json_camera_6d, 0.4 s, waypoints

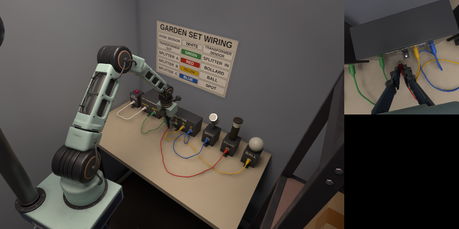R -13 61 1237, 9 65 75, 81 39 -44, 12. Base. Camera 857, 6 -79 -60
{"arm": {"position": [-0.013, 0.061, 1.237], "rotation": [0.580, -0.646, 0.496, 0.810, 0.392, -0.436], "gripper": 0.012}, "base": [0.000, 0.000, 0.000]}

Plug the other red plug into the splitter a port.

{"arm": {"position": [-0.006, 0.059, 1.243], "rotation": [0.584, -0.648, 0.488, 0.806, 0.394, -0.442], "gripper": 0.000}, "base": [0.000, 0.000, 0.000]}
